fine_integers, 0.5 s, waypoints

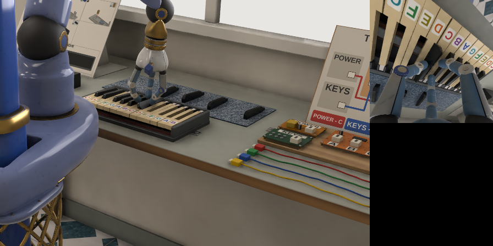R 382 -131 61, 3 12 -99, 25 96 13, 30, tips 0 -18 148, 22 13 147, -22 13 147. Base. Camera -1140 -750 611, 89 29 -35, 33 -94 5
38176,-13083,6118,3909,30974,1974,2973,0,-1755,14828,2199,1264,14681,-2222,1286,14658,0,0,0

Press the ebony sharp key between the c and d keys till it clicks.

38195,-13022,5966,3919,30980,2008,2841,0,-1485,14163,2163,1314,14683,-2234,1284,14663,2,3,0
